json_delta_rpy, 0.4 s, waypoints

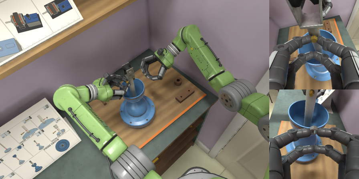R 562 -80 1120, 18 85 -49, 97 -8 21, 8, tips 18 -12 131, 18 12 130, -18 6 130, -18 -6 130. L 564 34 1156, -1 -84 -55, -97 14 -19, 6, tips 18 10 146, 18 -12 146, -18 -6 145, -18 3 145. Base. Camera 130 231 1786, 50 -28 -82, -63 -77 -12

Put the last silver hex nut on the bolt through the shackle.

{"right": {"position": {"x": -7.1, "y": 40.4, "z": 28.3}, "rotation": {"roll": 9.8, "pitch": 3.8, "yaw": 0.5}, "grip": 0.00, "thumb": {"thumb_x": 0.0, "thumb_y": 3.3, "thumb_z": -2.0}, "index": {"index_x": 0.0, "index_y": -5.8, "index_z": -2.9}, "middle": {"middle_x": 0.0, "middle_y": -4.6, "middle_z": -2.6}, "ring": {"ring_x": 0.0, "ring_y": 4.8, "ring_z": -2.7}}, "left": {"position": {"x": -0.1, "y": 0.0, "z": 0.0}, "grip": 0.00, "thumb": {"thumb_x": 0.3, "thumb_y": -28.2, "thumb_z": -17.3}, "index": {"index_x": 1.0, "index_y": 41.0, "index_z": -29.0}, "middle": {"middle_x": 0.0, "middle_y": 37.6, "middle_z": -28.1}, "ring": {"ring_x": 0.0, "ring_y": -37.7, "ring_z": -30.1}}, "base": {"forward": 0.1, "left": 0.0, "turn_left": 0.0}}
